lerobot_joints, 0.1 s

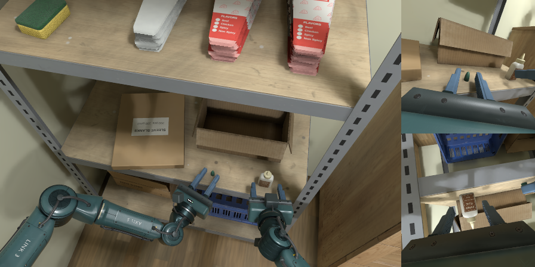R joints 75 72 -90 116 22 -40 -110, 562 -295 42, 87 12 -49, -14 99 -1, 64. L joints 78 0 -116 83 -20 -71 -61, 576 -126 20, 94 -34 -1, -34 -94 0, 34. Torso joints 23. Camera 162 -209 922, 52 14 -84, 22 -97 -2
{"right_j1.pos": 74.8, "right_j2.pos": 71.6, "right_j3.pos": -89.8, "right_j4.pos": 116.4, "right_j5.pos": 22.4, "right_j6.pos": -40.0, "right_j7.pos": -110.1, "right_grip.pos": 58, "left_j1.pos": 78.0, "left_j2.pos": -0.2, "left_j3.pos": -116.0, "left_j4.pos": 82.7, "left_j5.pos": -19.6, "left_j6.pos": -70.6, "left_j7.pos": -61.4, "left_grip.pos": 30, "t1.pos": 22.9}

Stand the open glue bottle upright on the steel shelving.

{"right_j1.pos": 74.1, "right_j2.pos": 76.2, "right_j3.pos": -89.5, "right_j4.pos": 122.0, "right_j5.pos": 21.4, "right_j6.pos": -40.8, "right_j7.pos": -109.1, "right_grip.pos": 58, "left_j1.pos": 79.2, "left_j2.pos": 2.2, "left_j3.pos": -115.4, "left_j4.pos": 90.3, "left_j5.pos": -18.9, "left_j6.pos": -75.1, "left_j7.pos": -63.7, "left_grip.pos": 30, "t1.pos": 22.9}
